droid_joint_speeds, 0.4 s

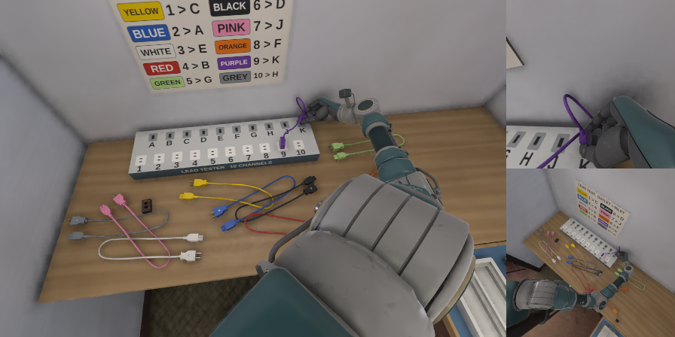R joints -14 45 37 59 100 -51 -10, 405 -618 73, 53 56 -64, 71 -70 -3, 7, tips 14 31 125, 16 61 125, 7 45 63, -10 43 55, -22 42 50. Torso joints 785. Base. Head -45 57. Camera 100 -55 693, 38 -38 -84, -71 -71 0

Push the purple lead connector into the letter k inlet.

[0.02, -0.01, -0.01, -0.03, 0.00, 0.00, -0.03, 1.00, 0.004, 0.027, -0.012, 0.005, -0.027, -0.014, 0.000, 0.000, 0.000, 0.000, 0.000, 0.000, 0.001, 0.000, 0.003, 0.000, 0.000, 0.000, 0.000, 0.00, 0.00]
